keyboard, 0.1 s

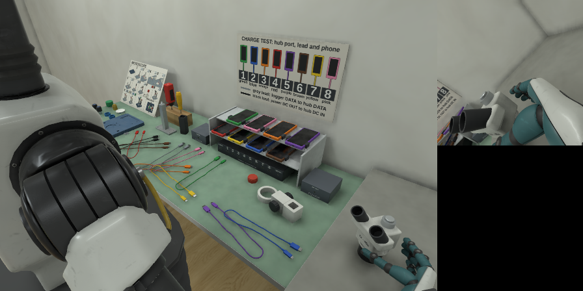R 379 545 396, -20 11 97, 98 0 20, 96, tips 15 -9 124, 21 102 125, 4 103 125, -12 103 122, -28 101 104. Base. Camera 1442, -2 52 85, 100 4 0

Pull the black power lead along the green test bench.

> d2 r4 s12 k1 l1
